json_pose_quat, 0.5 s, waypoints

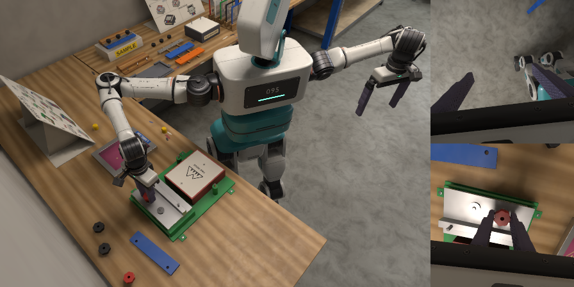R 258 -500 87, 0 0 -100, -82 -57 0, 34. L 279 350 289, 0 0 -100, 0 -100 0, 128. Base. Camera 888 -417 1026, -64 18 -75, 29 96 -2
{"right": {"position": [0.258, -0.500, 0.087], "rotation": [0.001, 0.886, -0.464, 0.003], "gripper": 0.034}, "left": {"position": [0.279, 0.350, 0.289], "rotation": [0.000, 1.000, 0.000, 0.000], "gripper": 0.128}, "base": [0.000, 0.000, 0.000]}

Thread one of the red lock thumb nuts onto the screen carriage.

{"right": {"rotation": [-0.001, 0.886, -0.464, 0.004], "gripper": 0.024}, "left": {"position": [0.279, 0.349, 0.289]}}
